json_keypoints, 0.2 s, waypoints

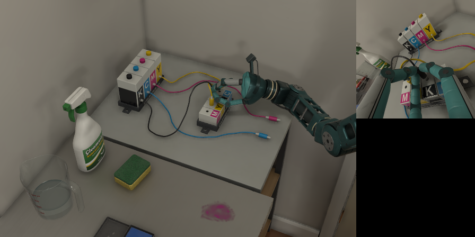R 647 71 940, 71 66 -26, 6 -42 -91, 6, tips 0 -6 149, 15 9 153, -9 5 150. Base. Camera -271 784 1960, 60 -38 -70, -55 -84 -2
{"arm": {"points": [562.0, -7.6, 971.4, 646.0, 76.9, 951.9, 647.5, 66.0, 928.3], "thumb": [0.0, -6.2, 148.7], "index": [14.8, 8.6, 152.6], "middle": [-9.1, 5.3, 150.3]}, "base": [0.0, 0.0, 0.000]}

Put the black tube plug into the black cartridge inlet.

{"arm": {"points": [560.4, -9.8, 964.6, 644.5, 73.3, 942.1, 645.6, 64.9, 924.0], "thumb": [0.0, -0.3, 145.4], "index": [-3.4, -1.6, 142.4], "middle": [2.9, -1.4, 142.2]}, "base": [0.0, 0.0, -0.001]}
